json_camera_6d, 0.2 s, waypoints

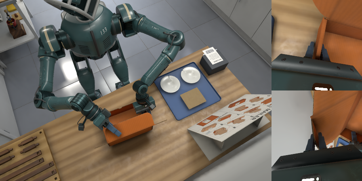R -78 182 899, 72 64 25, -21 -15 97, 13. L 64 154 1151, 20 80 56, -93 33 -14, 21. Base. Camera 1121, -3 -46 -89
{"right": {"position": [-0.078, 0.182, 0.899], "rotation": [-0.660, 0.751, -0.025, -0.207, -0.151, 0.967], "gripper": 0.013}, "left": {"position": [0.064, 0.154, 1.151], "rotation": [0.300, 0.492, -0.817, -0.932, 0.334, -0.142], "gripper": 0.021}, "base": [0.000, 0.000, 0.000]}

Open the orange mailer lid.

{"right": {"position": [-0.122, 0.178, 0.889], "rotation": [-0.659, 0.751, -0.027, -0.208, -0.148, 0.967], "gripper": 0.053}, "left": {"position": [0.060, 0.130, 1.115], "rotation": [0.304, 0.484, -0.821, -0.929, 0.341, -0.143], "gripper": 0.022}, "base": [0.000, 0.000, 0.000]}
